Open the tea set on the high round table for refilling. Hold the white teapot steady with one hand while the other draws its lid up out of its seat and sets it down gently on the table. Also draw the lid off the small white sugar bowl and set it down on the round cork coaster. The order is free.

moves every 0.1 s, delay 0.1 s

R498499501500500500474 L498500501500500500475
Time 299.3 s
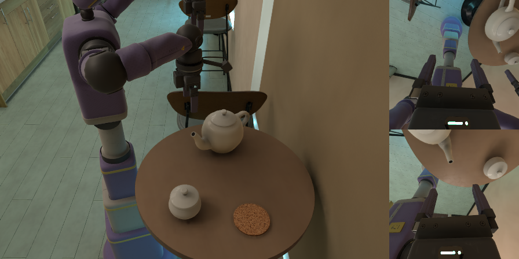C541 R497619419500600500528500404068e455573382 L502598493500600500528500404068e457562526

L500503500501504497500
R499500501 L503508498502510494500
R500501502500499499500 L506512496502514491500
R501501503 L507513495503515490500
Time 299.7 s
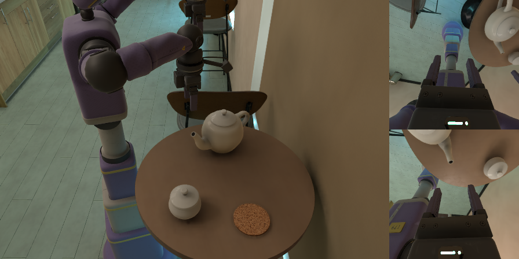C541 R498620419500600500528500404044e455573382 L504601492506600502519501402044e458562526

R501501504500499499500 L507512495503515490500
R502502505501499499500 L507512495503515490500
R503503506501498498500 L507513495503515490500
R504503506501498498500 L508513495503516490500
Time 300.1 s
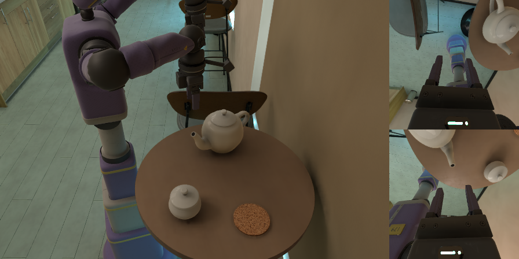C541 R499621421501600500530500405042e457572383 L508607489522598504496505400043e458564528

R505503506501498498500 L508512495503516489500
R506504507501498498500 L507512495503515489500e501503502
R506504508501497498500 L507512495503515490500
R506504508501497498500 L507512495503515490500
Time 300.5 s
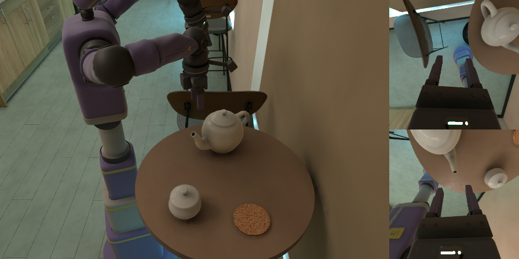C541 R503623424504600502534500406042e459571384 L513612487538593501473512404043e459566530

R506504508501498498500 L507512495503515490500
R506504507501498498500 L506512494503515490500
R506504507501497498500 L507512494503516490500
R506504508501497497500 L507512494503516490500
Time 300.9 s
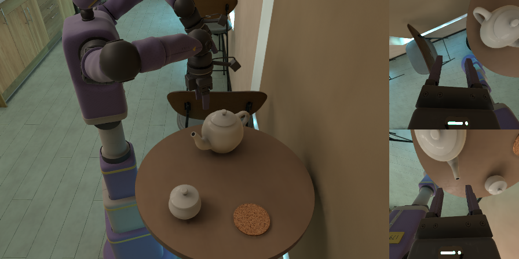C541 R507625427507600504538501408042e463570387 L517619483552585494452523415043e460569532

R506504508501498497500 L506512494503515490500
R506504508501498498500 L506512494503515490500
R506504508501497498500 L506512494503515490500
R506504508501497498500 L506512494503515490500e504509501
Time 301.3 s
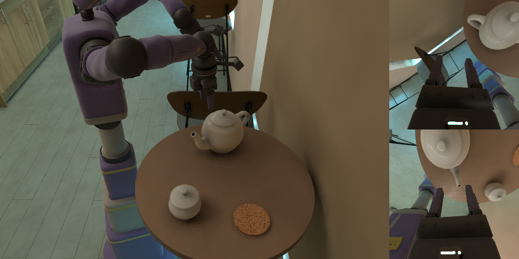C541 R510627430509599505541501409042e465569389 L520624480561578485439534428043e461573533

R506504507501498498500 L506512494503515490500
R506504507501498498500 L506512493503516490500
R507504508501497498500 L506511493503516490500
R506504508501497498500 L506511494503515490500
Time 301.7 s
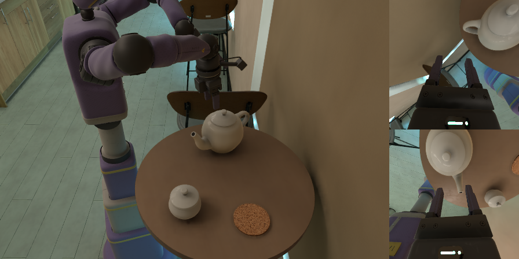C541 R514630433512599507545501411042e469568392 L525630476567568471429548448043e463579535

R506504508501498497500 L505512494503515490500
R506503507500498497500 L505512493503515490500
R505503507500498498500 L505512493503515490500
R504503507501498498500 L505512494503515490500
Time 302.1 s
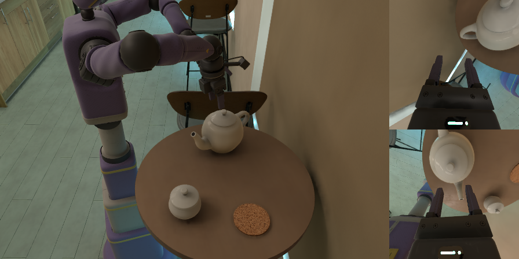C541 R518631436515599508548500412042e471568394 L528635473569560460428559465043e465584535

R504503506501498498500 L504512493503516490500
R504503505501498499500 L504512493503516490500
R503502504 L504512493503515489500
R502501504500499499500 L504512494503515490500
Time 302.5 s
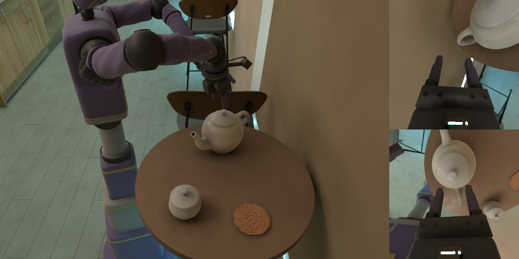C541 R521633438516598510550500414042e473569397 L531641470566551445433573488043e466594535

R501501504500499498500 L504512494503515490500
R500501504501499499500 L504512494503515490500
R500500503 L504511493502515490500
R500500502500499499500 L503510494502514491500
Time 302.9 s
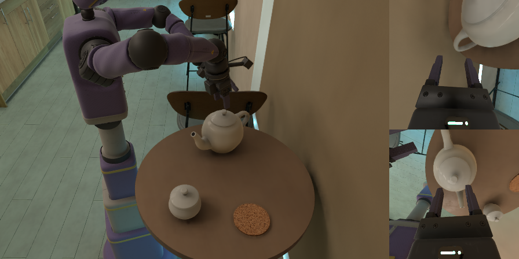C541 R522634440517598511552500414042e474569398 L534647467559545433442582504043e467600533

L501507496502510494500
L499502499501504497500
hold
L497499502
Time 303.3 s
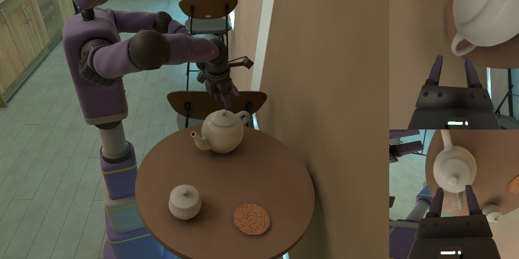C541 R522634440518598511552500415042e474569398 L535649465554542427450586512043e468605530

hold
hold
hold
R496499501 L496498501
hold
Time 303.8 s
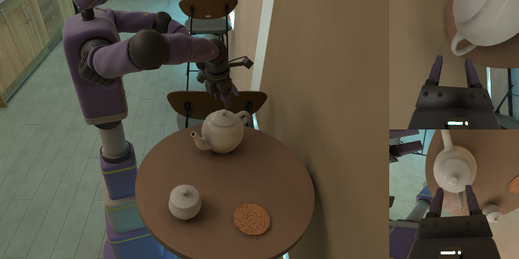C541 R522634440518598511552500415042e474569398 L535649465555542428450586512043e468605530

hold
hold
hold
R499502501 L503504494
R500506501 L509508487
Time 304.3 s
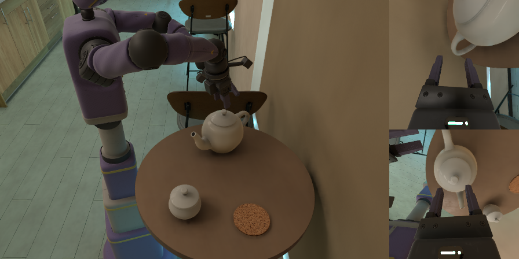C541 R522634440518598511552500415042e474569398 L535649465555542428450586512043e468604531

R501509500 L512510483
R501511501 L512511483
R500511502 L510509485
R499510502 L507506489
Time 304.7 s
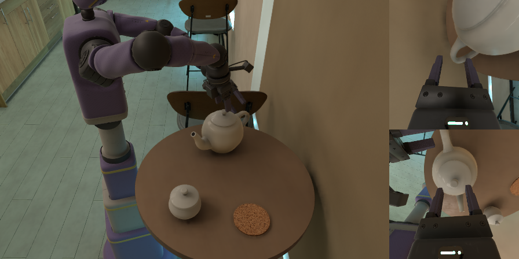C541 R523638440518598511552500415042e476570399 L540654458554542427450585512043e470609518

R499508502 L504504493500499500500
R499507502 L500502495500499500460
R499506502 L497499498500499499460
R499505502 L496498501500500500460
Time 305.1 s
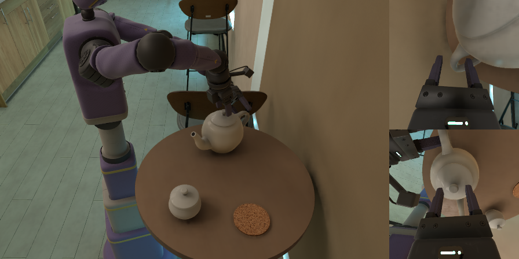C541 R524642441518598511552500415042e478571400 L544656453555542428449585512043e469613507

R499503502 L496498502500500500463
R498501501500501500500
R498500500
R498500500500500500500
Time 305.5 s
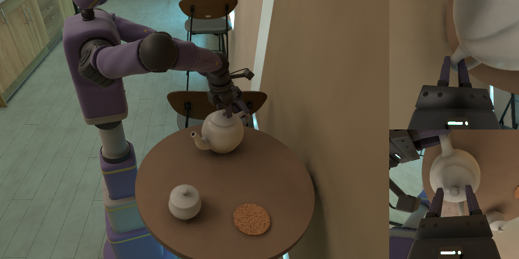C541 R524644441518598511552500414042e479572401 L545656453555542428450586512015e469614506

R497500501500500500460
R497499501500500500460
R498499501500500500460
R498499501500500500461
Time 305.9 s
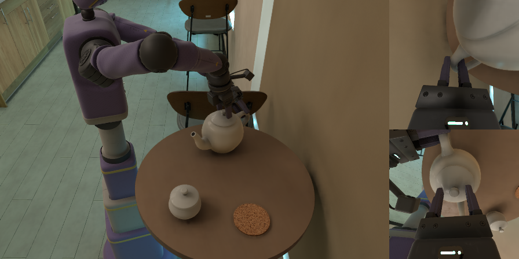C541 R524645441518598511552500414039e479572401 L545656453555542428450586511015e469614506

hold
hold
hold
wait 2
R497494500
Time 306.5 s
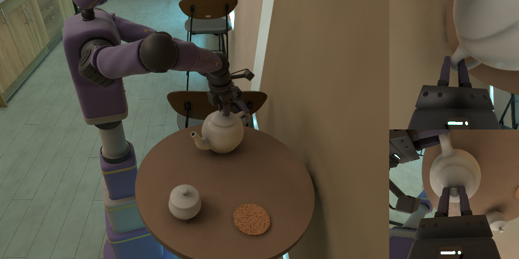C541 R524645441518598511552500414018e479572401 L545656453555542428450586511015e469614506

R497489500
R497483497
R496479491500501500500
R495482478500503500500
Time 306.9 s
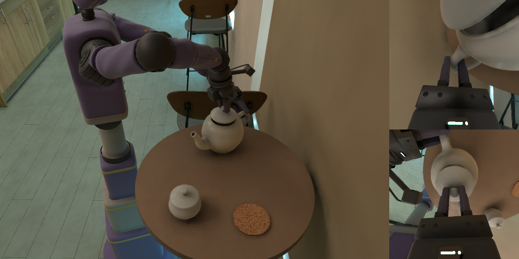C541 R524638439518598511551500414018e476571398 L545656453555542428449586511015e469614506

R493489466499504500500
R491495455499505500500
R490500449499507500500
R490507448499507500500
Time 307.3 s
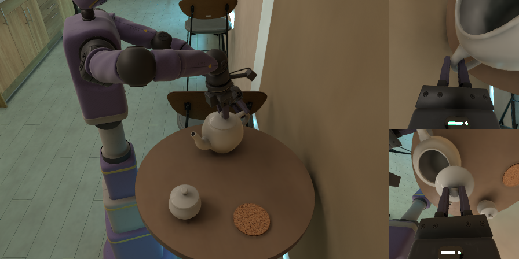C541 R522635423518598510546501411018e469574389 L545656453555542428450586511015e469614506

R490514450499507500500
R491528460499507500500
R493541472499507500500
R494547484499506500500
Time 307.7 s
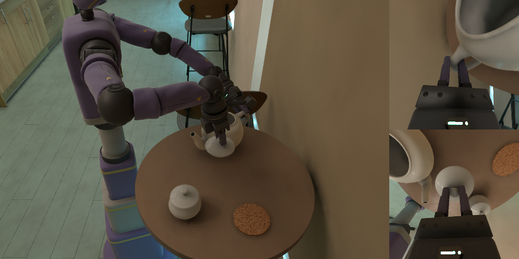C541 R519645404519598509537501407018e459590378 L544656453555542428450586511015e469614506

R494547493499506500500
R495539497499505500500
R496527500499503499500
R497513500
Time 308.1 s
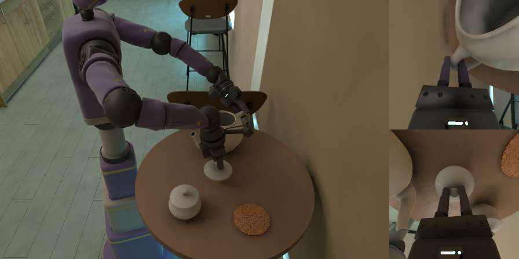C541 R519664401519598506529500404018e461592379 L545656453555542428449586511015e469614506

R496503500500501500500
R496499500
hold
hold
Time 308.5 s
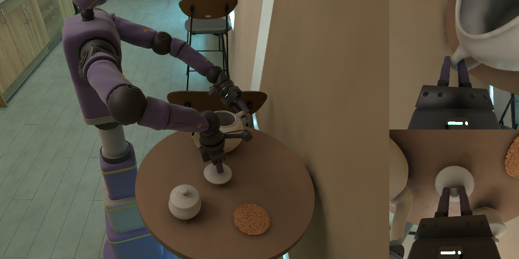C541 R519666401520598506528500404018e463592380 L545656453555542428450586511015e469614506

hold
hold
R495498500
R495497500
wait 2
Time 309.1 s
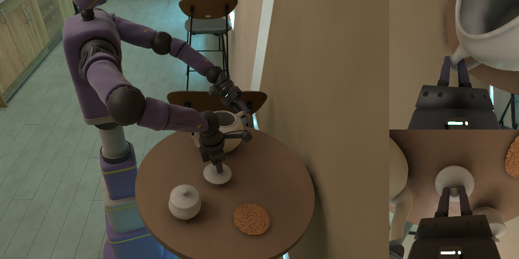C541 R518666401520598506528500404018e463592380 L545656453555542428450586511015e469614506

R496501501
R496504501
R497507500
R497509500
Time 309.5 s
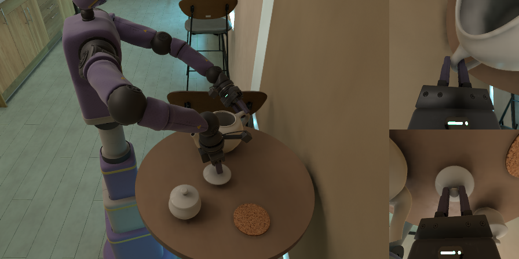C541 R518667401520598506528500404018e463592380 L545656453555542428449586511015e469614506

R497508501
R497505501500500499523
R496502501
R496499501
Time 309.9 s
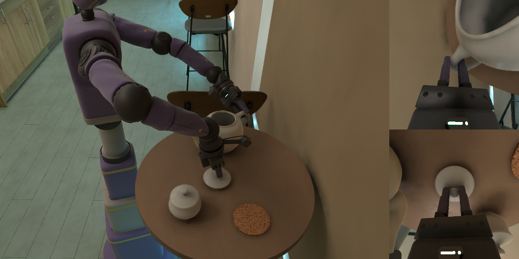C541 R518672401520598506528500404018e466591381 L545656453555542428449586511015e469614506

hold
hold
hold
hold
hold
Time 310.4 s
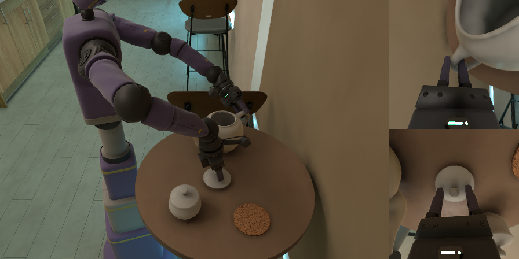C541 R518672401520598506528500404041e466591381 L545656453555542428449586511015e469614506

R497486500 L495499502501500500528
R496475499
R493474497500502498500e475526486
R490479496500503498500e468559488
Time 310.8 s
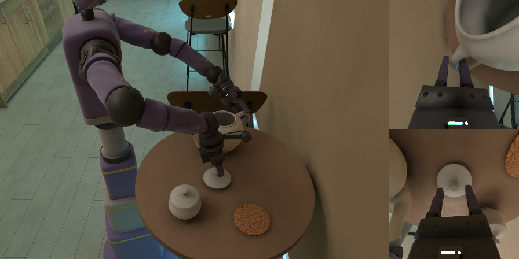C541 R518665401521598506528500404041e462592379 L545657453555542428449585511027e469614506

R488481494500503498500e473560497 L494498501
R487481493500503498500e482534501
R484480488500504497500
R476479478501506495500 L496498502
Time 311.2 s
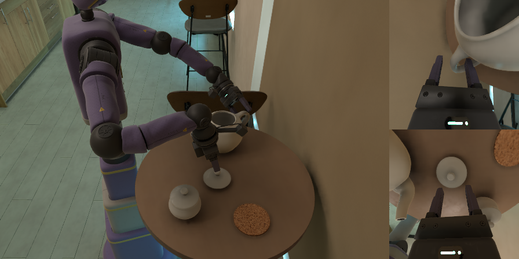C541 R514657398525597505523499403041e450614377 L544657453555543428449585512043e469614507

R468479469501508494500e465521503 L493496505
R464481465500508495500e464516504 L486492512
R463483465500508495500e467513506 L481484520
R464486466500508495500 L479474525
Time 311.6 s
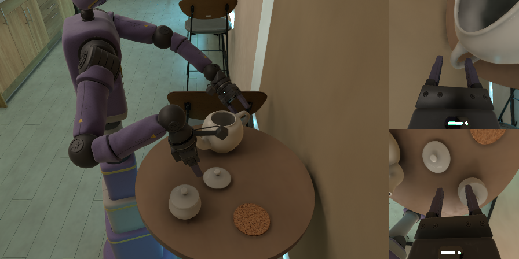C541 R501648384534594504513500401041e434624378 L542654456555543428450585512043e470611513

R470493472500507495500 L481470523
R479502480500505496500 L486474515
R488507488500504498500 L492483507
R495504494 L497492502
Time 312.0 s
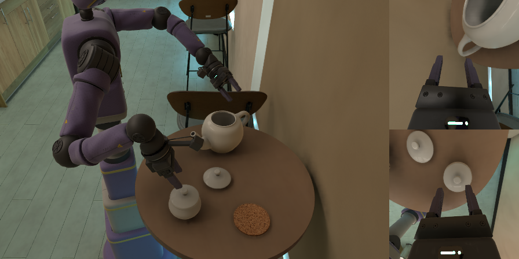C541 R490647374541591502504500400041e423629383 L535643465555543428450586512043e468600530

hold
hold
hold
hold
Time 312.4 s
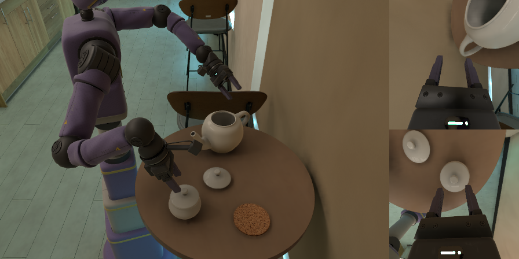C541 R490648373540591501503500400041e421630383 L535642465555543428449585512043e468598530

hold
R499500502
R500500502
hold
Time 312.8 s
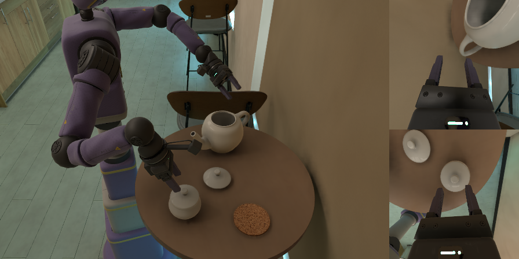C541 R490648373540591501502500400041e421630383 L535642465555543428449585512043e468598530

hold
hold
R501507501
R505516500
R507518500
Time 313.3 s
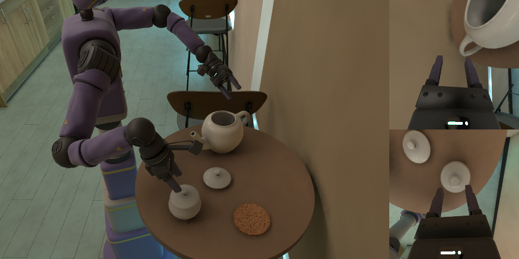C541 R491649373540591501502500400041e422630383 L535642465555543428449585512043e468598530

R506516501
R503511501
R501507501
R500503501
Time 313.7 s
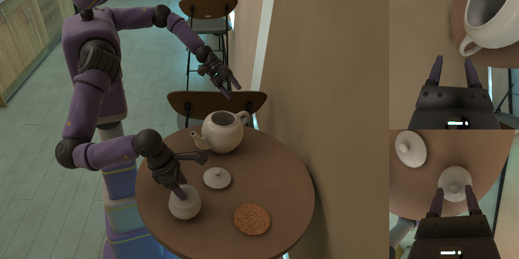C541 R494657373540591501503500400041e422632384 L535642465555543428449585512043e468598531

R499500501
hold
R498499501500500500460
R498499501500500500460
R498499501500500500460
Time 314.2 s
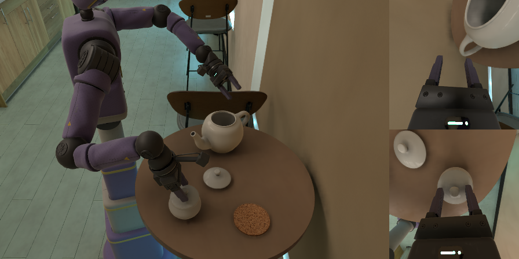C541 R495658373540591501503500400041e423632384 L535642465555543428449585512043e468598530

R498499501499500500470
hold
hold
hold
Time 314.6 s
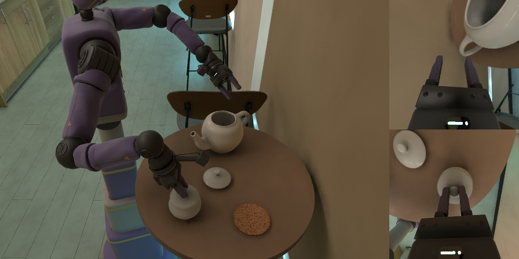C541 R494658373540592501503499400019e423632384 L535642465555543428449585512043e468598530

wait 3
R499500500
hold
hold
R499495500
R500490500
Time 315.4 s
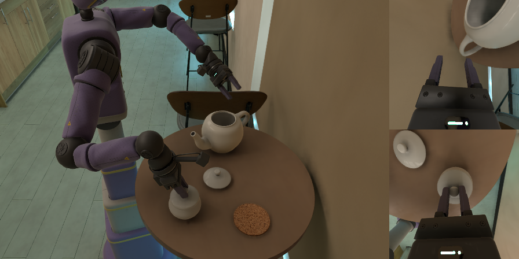C541 R495657373540592501503500400019e423632384 L535642465555543428449585512043e468598530

R503485501500501499500
R508483500500503499500
R520488498500507500500
R532497496501510500500
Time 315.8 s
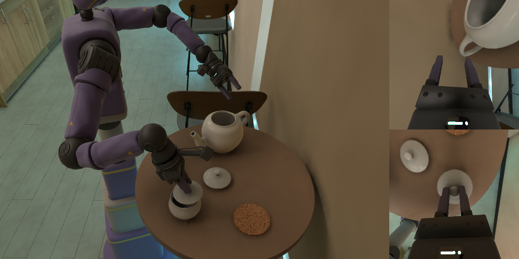C541 R500651372540592498497500400019e429629381 L535642465555543428449585512043e468598531

R542504494500513499500
R546508493500515499500
R545510494500514499500
R542510495500513499500
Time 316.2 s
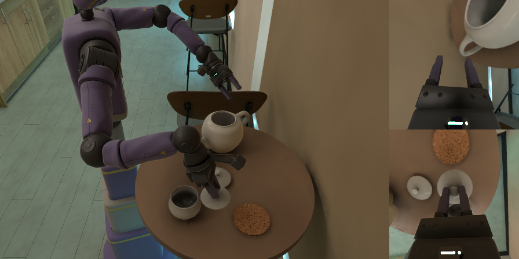C541 R517655369539592492479500402019e441624379 L535642465555543428449585512043e468598530

R536509495500513499500
R529509493499512499500
R526509493499511499500
R523510497500509499500
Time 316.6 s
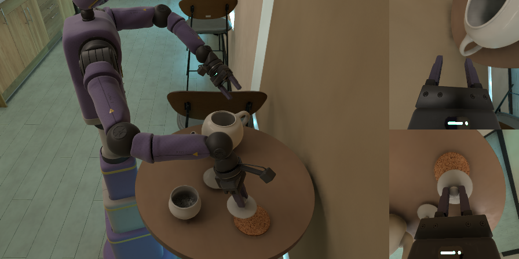C541 R535660365537592484459500409019e461618382 L535642465555543428449585512043e468598531

R516513501500507499500
R508512502499505500500
R501506502
hold
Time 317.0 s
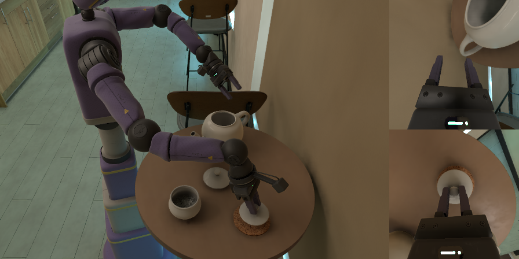C541 R541665364535591480452500412019e468620388 L535642465555543428449585512043e468598531

hold
hold
hold
hold
R496498503
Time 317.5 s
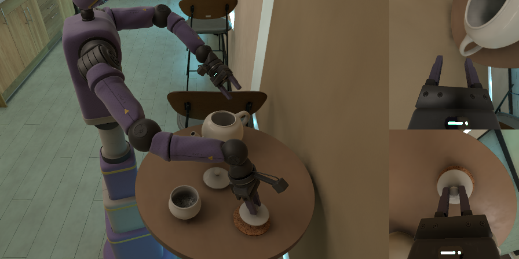C541 R541665364536591480452500412019e468621388 L535642465555543428449585512043e468598531

R495498503
hold
hold
hold
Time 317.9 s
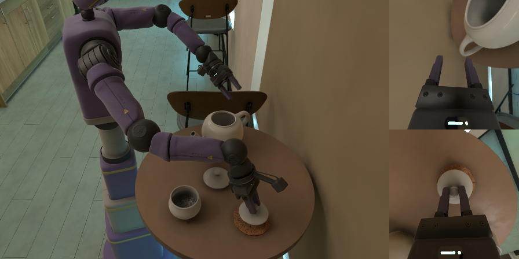C541 R540665365536591480452500412019e468621388 L535642465555543428449585512043e468598531

R497501501
R497505501500500499500
R496508501
R496509501
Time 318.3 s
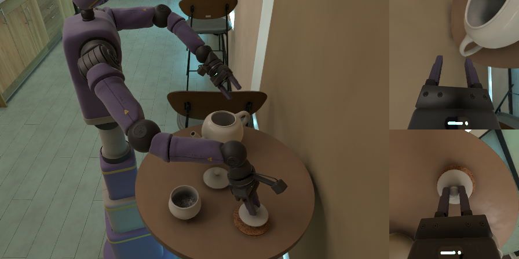C541 R540667364536591480452500412019e468621388 L535642465555543428449585512043e468598531

R496507502
R497505502500500500523
hold
hold
